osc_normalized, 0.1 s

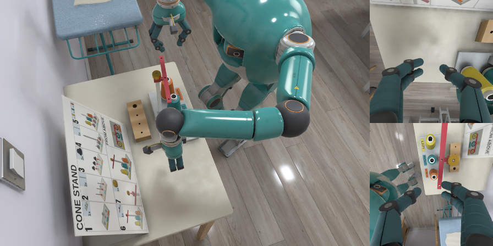R 427 2 347, -1 0 -100, 92 -39 -1, 40, tips 0 -29 146, 12 28 147, -12 28 147. L 594 237 131, -1 1 -100, -36 -93 0, 32, tips 0 25 145, 12 -24 147, -12 -24 147. Base. Camera 784 523 964, -31 -38 -87, -79 61 2

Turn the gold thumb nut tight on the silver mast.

done
